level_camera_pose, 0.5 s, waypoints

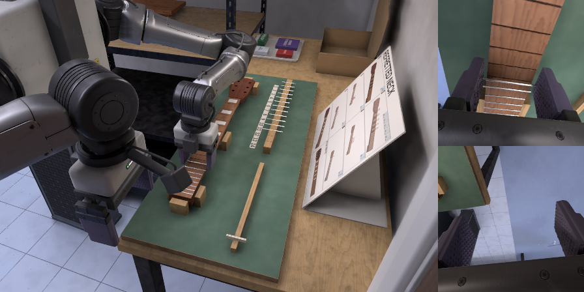R -139 364 325, 0 100 0, -29 0 -96, 94. L -60 561 657, 0 100 0, 95 0 -31, 59. Base. Camera 638, -1 62 78, 100 1 0
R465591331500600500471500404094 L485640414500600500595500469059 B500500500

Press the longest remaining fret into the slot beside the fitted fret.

L485643414500600500595500469048
